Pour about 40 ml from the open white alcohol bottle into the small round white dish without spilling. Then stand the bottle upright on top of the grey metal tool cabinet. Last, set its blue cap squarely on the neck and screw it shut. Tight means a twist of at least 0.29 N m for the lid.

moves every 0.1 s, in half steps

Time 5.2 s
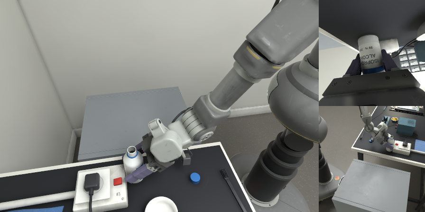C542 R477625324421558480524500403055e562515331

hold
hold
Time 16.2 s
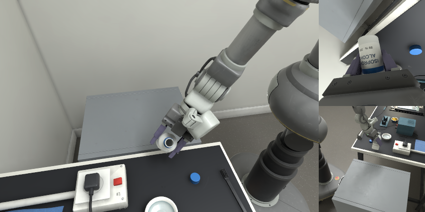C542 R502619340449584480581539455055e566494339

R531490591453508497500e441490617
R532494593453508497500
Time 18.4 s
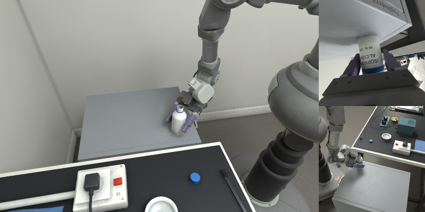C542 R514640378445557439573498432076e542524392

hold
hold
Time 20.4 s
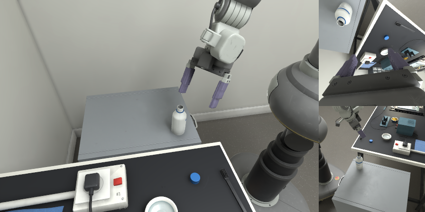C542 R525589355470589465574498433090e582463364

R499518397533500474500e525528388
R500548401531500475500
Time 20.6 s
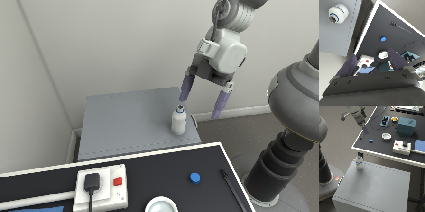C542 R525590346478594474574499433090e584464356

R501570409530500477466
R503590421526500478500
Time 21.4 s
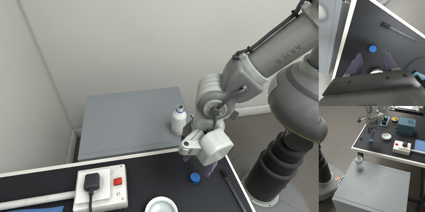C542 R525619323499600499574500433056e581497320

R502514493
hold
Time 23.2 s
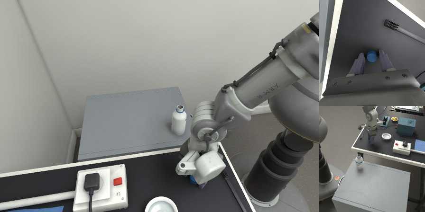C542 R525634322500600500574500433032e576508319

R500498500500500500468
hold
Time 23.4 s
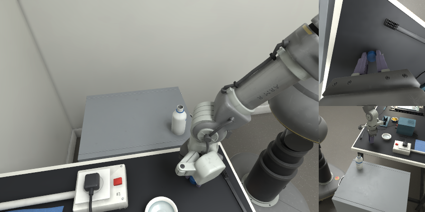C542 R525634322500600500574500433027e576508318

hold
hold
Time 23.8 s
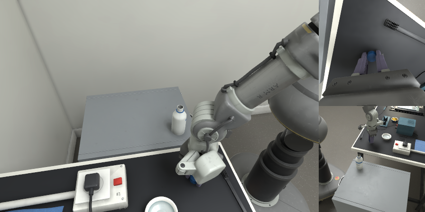C542 R525634322500600500574500433026e576508319

hold
R500484500500496500500
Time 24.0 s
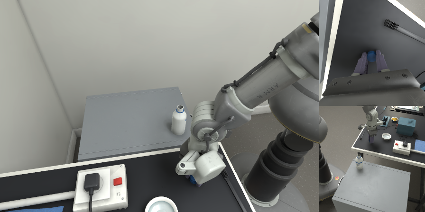C542 R525634322500600500574500433026e576508319

R501466502500490500500
R499452511500474500500e504456518
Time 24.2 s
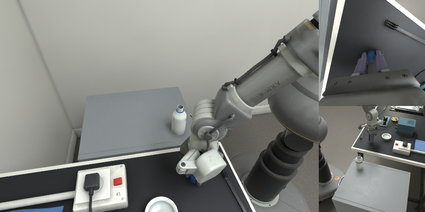C542 R525632322500600500576500435026e577506319

R499448522500454500500e495448529
R495450540502430499500e484444546
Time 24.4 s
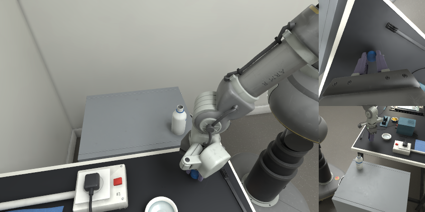C542 R525627324499600500583500444026e577502321

R493454553501410497500e477444556
R492458562501398497500
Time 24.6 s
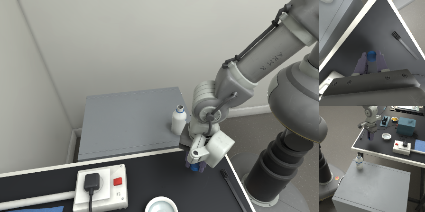C542 R524623328499600500594501467026e575497326

R495460565499392498500
R493464566500392500500
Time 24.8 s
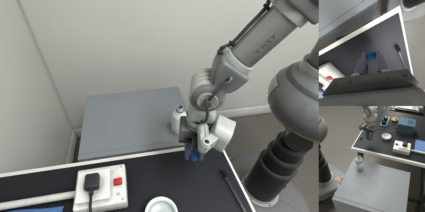C542 R523620334500600500600500499026e572492332

R493470568500392500500e480462560
R493474566502392499500e486472547
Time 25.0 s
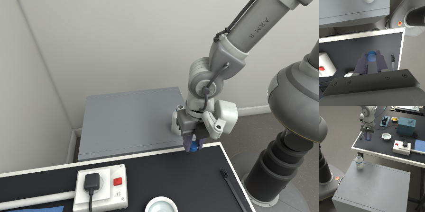C542 R523617339499600500595501531026e570488338

R493476566502392499500e489478537
R493478566502392499500e491482535
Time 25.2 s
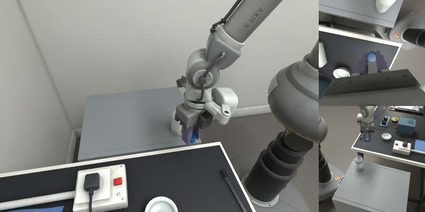C542 R522615345500600500580500560026e569486342

R493480566502392499500e490484533
R493484566502390499500e489486535
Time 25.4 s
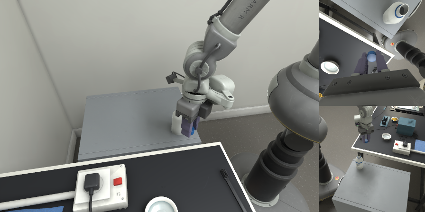C542 R522613351500600500557500582026e569484345

R493484566500390500500e489486535
R493488566500390500500e489490537
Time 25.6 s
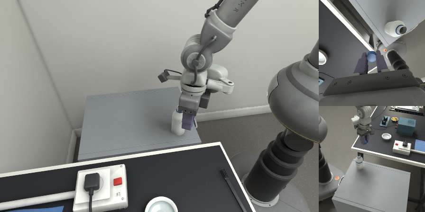C542 R521612357500600500526500596026e568483349

R493490566500392500500e489492535
R493492566500392500500e487494536
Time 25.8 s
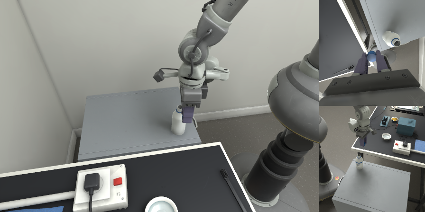C542 R520611362500600499494501600026e566482352

R492494564500392500500e486496534
R493500566501392502500e485500537
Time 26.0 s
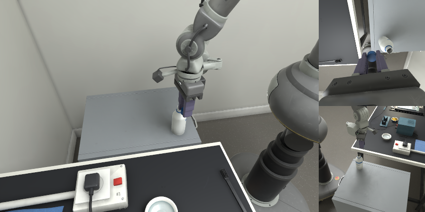C542 R520610368500600499462501593026e565482355

R492504564501392502500e483502537
R493504559501402502500e484504535
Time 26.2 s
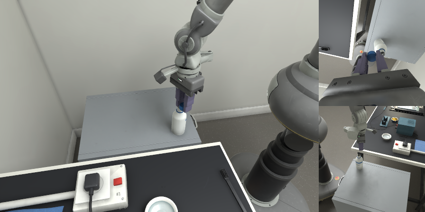C542 R519611374500600499435501576026e564482359

R494504551503414501500e486504528
R496504537502436499500e491506516
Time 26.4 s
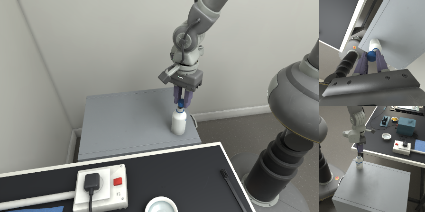C542 R519611379500600500416500555026e563482362

R498502526500458500500e493504511
R498502513500478500500e496502506
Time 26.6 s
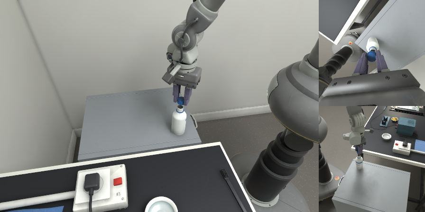C542 R518611381500600500409500541026e562483363

R500500506e499500504
Re501500502
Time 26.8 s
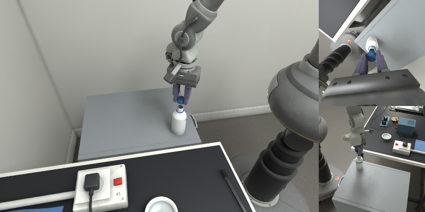C542 R518612382500600500407500538026e562483363

hold
hold
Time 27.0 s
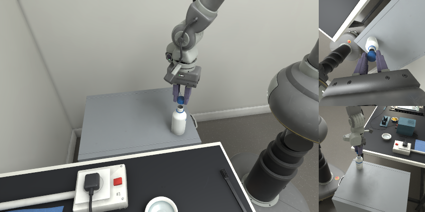C542 R518612382500600500407500538026e562483363

hold
hold
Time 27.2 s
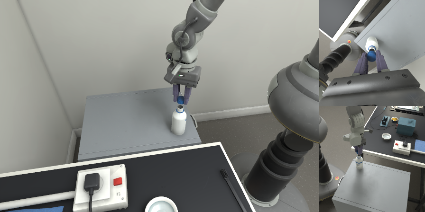C542 R518612382500600500407500538026e562483363

R499510498
R499522498
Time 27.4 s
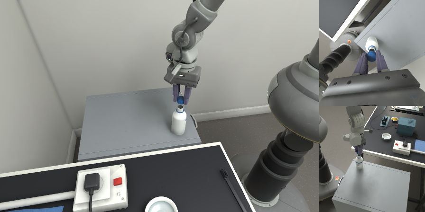C542 R518612382500600500407500538026e562483363

R499530498
R499532498
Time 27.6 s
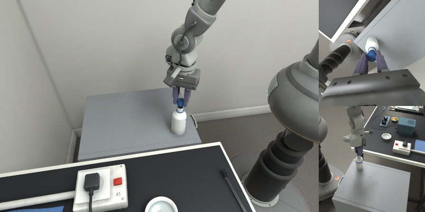C542 R518615382500600500407500538026e560485363

R499528498
R500528500
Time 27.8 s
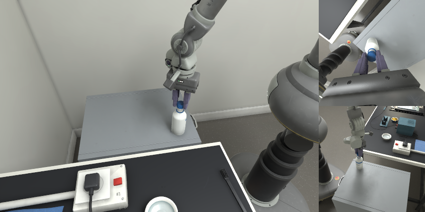C542 R518617382500600500408500538026e559487364

R500522500
R500518500
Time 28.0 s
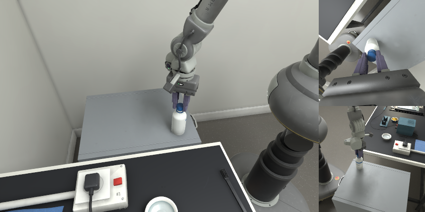C542 R518620381500600500407500538026e558488364

hold
hold
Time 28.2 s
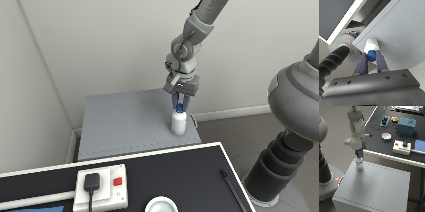C542 R518620381500600500407500538026e557488364

hold
R500514500500516500500
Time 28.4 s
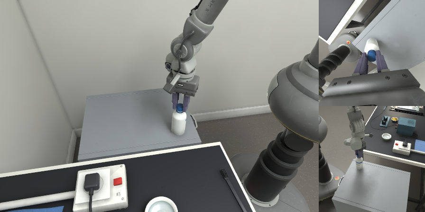C542 R518620381500600500407500538026e557488364

R500516500500536500500
R500518500500570500500
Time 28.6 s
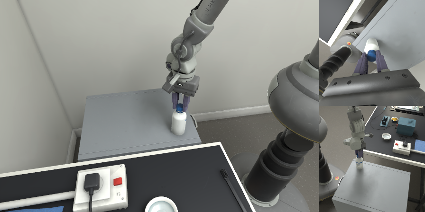C542 R518620381500600500411500545026e557489363

R500518500500598500500
R501518502500618500500
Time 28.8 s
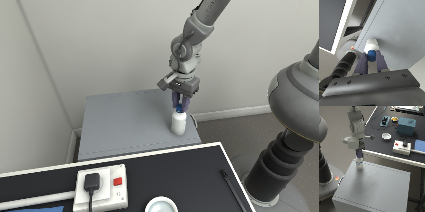C542 R518620382500600500426500567026e558490360

R501518502500626500500
R501518502500628500500
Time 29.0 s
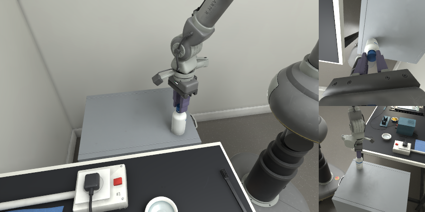C542 R518620382500600500455500589026e558491356

R501518502500628500500
R501518502502628499500
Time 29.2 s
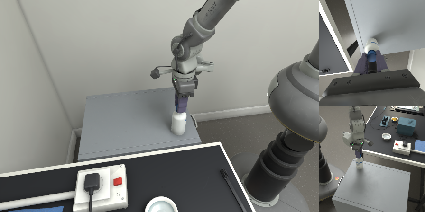C542 R518620382500600500492500600026e559493352

R501518502500628500500
R501518502500628500500
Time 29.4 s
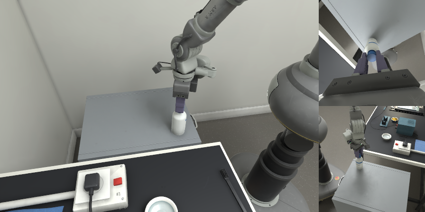C542 R518620382500600500530500595026e559495349

R501518502500628500500
R503518501500628500500
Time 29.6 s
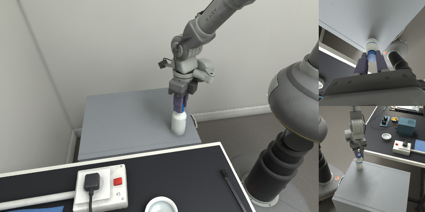C542 R518620382500600500563500577026e560498345

R503518501500628500500
R502518499500630500500
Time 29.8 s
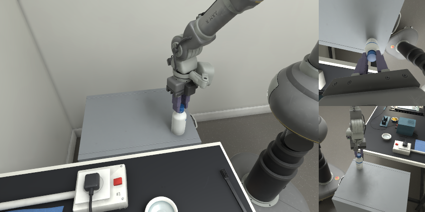C542 R518620382499600500588501548026e560500343

R502518499499630498500
R502518499499628498500e502540468
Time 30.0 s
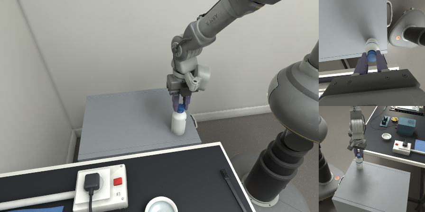C542 R518620382500600500599500511026e561502340

R502518499500628500500
R502518499500628500500
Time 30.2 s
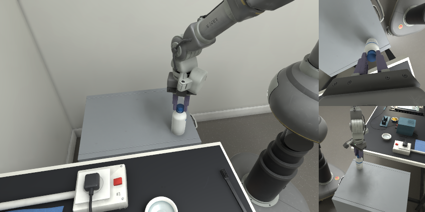C542 R518620382500600500596500474026e561504337

R502518499500628500500
R502518499500628500500
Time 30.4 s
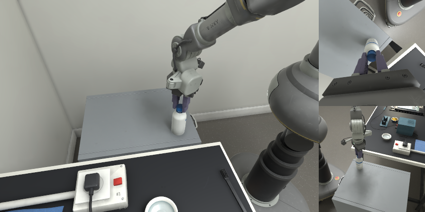C542 R518620382500600500580500439026e562506336

R502518499500628500500
R502518499500628500500e502534480
